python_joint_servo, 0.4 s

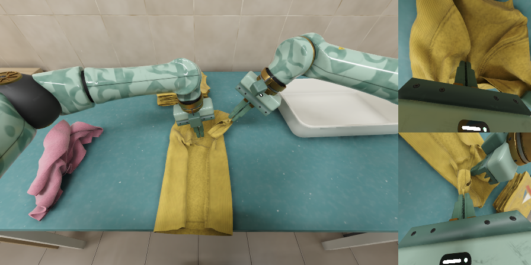R joints 108 42 -90 97 -94 77 60, 574 -107 95, 4 50 -86, 49 74 46, 3. L joints 106 14 -95 83 119 -89 99, 569 -3 21, 1 -18 -98, 9 -98 18, 2. Torso joints 169. Base. Head 0 49. Camera 226 0 416, 66 0 -75, 0 -100 0
right.servo_j([1.890, 0.739, -1.566, 1.698, -1.648, 1.339, 1.045])
right.gripper.move(0.003)
left.servo_j([1.845, 0.249, -1.658, 1.442, 2.076, -1.550, 1.731])
left.gripper.move(0.002)
torso.move(0.169)
base.move(0.000, 0.000, 0.000)
head.move(-0.001, 0.851)

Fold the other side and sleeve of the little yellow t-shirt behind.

right.gripper.move(0.005)
left.servo_j([1.853, 0.254, -1.656, 1.447, 2.085, -1.556, 1.734])
left.gripper.move(0.003)
head.move(-0.002, 0.851)
